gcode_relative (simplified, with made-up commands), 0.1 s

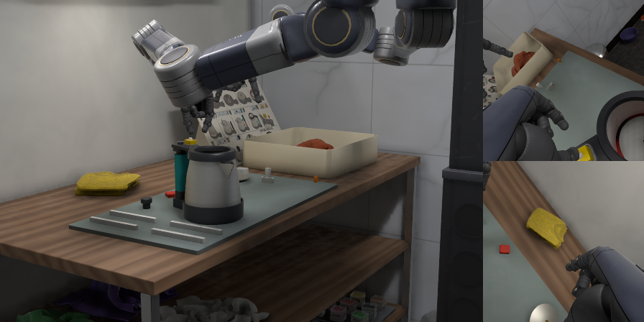R 590 -236 252, 0 0 -100, 92 38 0, 67, tips 15 -9 124, 16 103 125, 6 44 82, -10 40 79, -21 39 79. L 551 -8 206, 0 0 -100, 27 96 0, 13, tips 15 -27 125, 15 -67 126, 6 -43 74, -10 -41 65, -22 -39 60. Base. Camera -445 1311 456, 54 -82 -20, -83 -55 -1

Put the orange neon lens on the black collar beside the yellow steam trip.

T1 G91 G1 X0.0 Y0.0 Z0.0 A0.0 B0.0 C0.0 S72.2
T1 M100 (middle) -0.4 -0.6 -2.2
T1 M100 (ring) -1.0 0.0 -0.3
T1 M100 (little) -0.4 -1.1 -0.1
T2 G91 G1 X0.0 Y0.0 Z0.0 A0.0 B0.0 C0.0 S13.6
